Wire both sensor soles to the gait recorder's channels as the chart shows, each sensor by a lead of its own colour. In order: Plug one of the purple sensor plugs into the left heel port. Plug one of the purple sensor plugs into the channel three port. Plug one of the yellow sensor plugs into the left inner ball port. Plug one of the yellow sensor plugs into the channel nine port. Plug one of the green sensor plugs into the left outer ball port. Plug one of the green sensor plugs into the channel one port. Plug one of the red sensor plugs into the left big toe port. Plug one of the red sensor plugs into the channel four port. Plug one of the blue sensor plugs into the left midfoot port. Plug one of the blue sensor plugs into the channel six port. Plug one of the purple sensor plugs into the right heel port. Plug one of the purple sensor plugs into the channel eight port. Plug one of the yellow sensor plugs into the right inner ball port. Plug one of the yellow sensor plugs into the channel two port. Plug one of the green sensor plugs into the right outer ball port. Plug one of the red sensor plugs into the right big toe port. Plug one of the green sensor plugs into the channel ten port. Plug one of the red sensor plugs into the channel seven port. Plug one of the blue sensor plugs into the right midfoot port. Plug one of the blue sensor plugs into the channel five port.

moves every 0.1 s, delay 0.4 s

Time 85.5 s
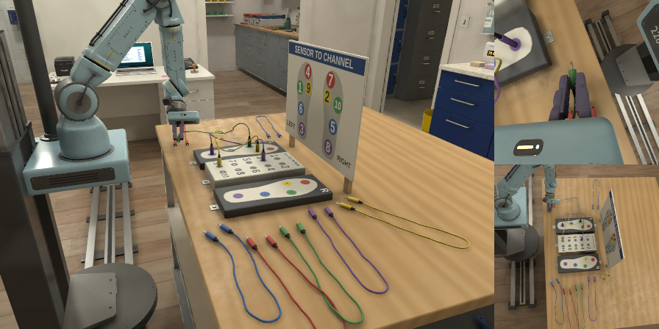C524 R439607544509569428401500488011e426490560

R541480483518498503500
R546491480518498503500
R549497479519498503500
R548501479519498503500
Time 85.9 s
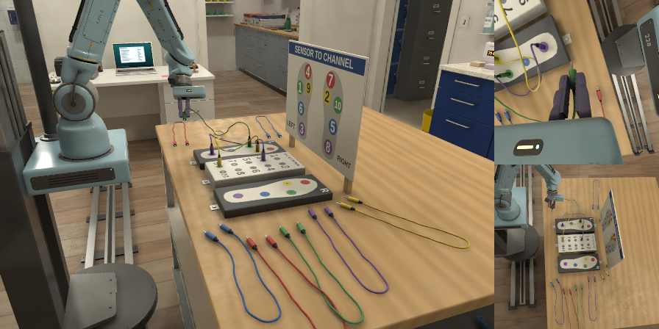C524 R446587542508585449401500486011e406473538

R548502479518498503500
R548501479518499503500
R548501479519499503500
R548501479519498503500
